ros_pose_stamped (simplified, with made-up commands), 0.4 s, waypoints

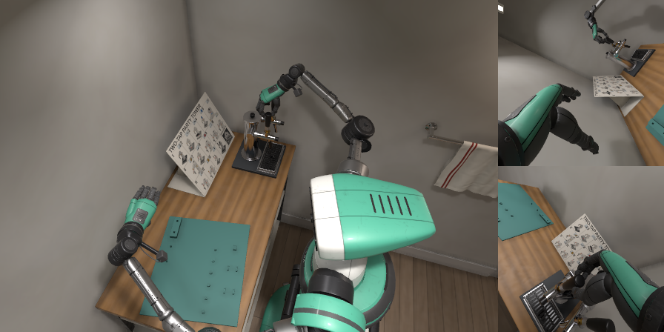R 407 -574 1128, 0 0 -100, 89 46 0, 20, tips 15 28 124, 24 64 125, 6 63 124, -10 40 64, -21 39 58. L 642 28 1161, 42 -50 -76, 14 86 -49, 96, tips 15 12 123, 21 -106 124, 4 -106 125, -13 -107 122, -28 -104 102. Base. Camera 169 502 2084, 18 -62 -76, -95 -30 2
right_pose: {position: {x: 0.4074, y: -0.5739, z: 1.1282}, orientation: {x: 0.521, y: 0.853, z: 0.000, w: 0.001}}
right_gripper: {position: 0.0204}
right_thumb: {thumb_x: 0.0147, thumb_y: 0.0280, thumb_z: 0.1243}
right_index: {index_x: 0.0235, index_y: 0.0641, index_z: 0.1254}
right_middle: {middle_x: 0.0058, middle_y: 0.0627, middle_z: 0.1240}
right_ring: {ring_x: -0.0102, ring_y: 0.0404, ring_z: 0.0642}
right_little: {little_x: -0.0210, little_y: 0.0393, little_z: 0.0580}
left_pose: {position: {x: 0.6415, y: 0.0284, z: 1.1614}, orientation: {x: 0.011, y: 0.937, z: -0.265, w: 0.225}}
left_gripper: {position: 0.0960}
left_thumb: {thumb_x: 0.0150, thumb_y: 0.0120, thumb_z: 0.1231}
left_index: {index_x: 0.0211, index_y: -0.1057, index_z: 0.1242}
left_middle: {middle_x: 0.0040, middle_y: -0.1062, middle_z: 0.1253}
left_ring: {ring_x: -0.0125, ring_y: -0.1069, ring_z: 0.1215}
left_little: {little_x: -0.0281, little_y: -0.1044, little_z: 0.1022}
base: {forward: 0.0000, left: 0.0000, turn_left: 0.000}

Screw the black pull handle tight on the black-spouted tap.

right_pose: {position: {x: 0.4081, y: -0.5734, z: 1.1283}, orientation: {x: 0.580, y: 0.815, z: 0.001, w: 0.002}}
right_gripper: {position: 0.0041}
right_thumb: {thumb_x: 0.0208, thumb_y: 0.0717, thumb_z: 0.1020}
right_index: {index_x: 0.0196, index_y: 0.0392, index_z: 0.1153}
right_middle: {middle_x: 0.0047, middle_y: 0.0435, middle_z: 0.1147}
right_ring: {ring_x: -0.0101, ring_y: 0.0403, ring_z: 0.0600}
right_little: {little_x: -0.0204, little_y: 0.0391, little_z: 0.0545}
left_pose: {position: {x: 0.6418, y: 0.0286, z: 1.1614}, orientation: {x: 0.011, y: 0.937, z: -0.265, w: 0.225}}
base: {forward: 0.0000, left: 0.0002, turn_left: 0.000}
